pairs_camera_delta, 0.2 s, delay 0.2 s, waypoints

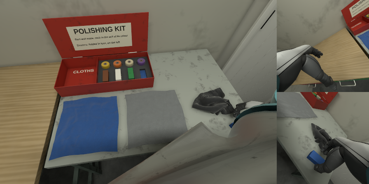R 435 119 559, 4 64 76, -37 -70 61, 49, tips 15 15 124, 21 79 126, 4 79 125. L -537 171 114, 0 58 81, 52 69 -50, 96, tips 15 12 123, 21 -106 124, 4 -106 125. Base. Head -31 54. Camera 1391, 0 -58 -81

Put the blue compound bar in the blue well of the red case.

R: position x=+0 y=+9 z=+13 rotation rx=+0.0 ry=+0.1 rz=-0.2 grip=+1 thumb thumb_x=+0 thumb_y=+1 thumb_z=+0 index index_x=+0 index_y=+0 index_z=+0 middle middle_x=+0 middle_y=+0 middle_z=+0 | L: position x=+0 y=+0 z=+0 | base forward=+0 left=+0 turn_left=+0.0 | head pan=+0.2 tilt=+0.0
